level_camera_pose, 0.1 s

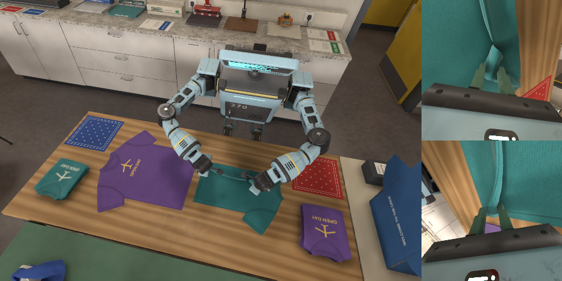R 18 1035 748, 11 83 55, -18 57 -81, 26. L 275 1031 632, 9 88 46, 63 -41 66, 26. Base. Camera 1865, 3 74 67, 100 -4 0
R505759437511583555482557419026 L569758408509588546563459566026 B500500500

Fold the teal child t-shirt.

R504758432510585551481552417026 L569757404509590543563461567026
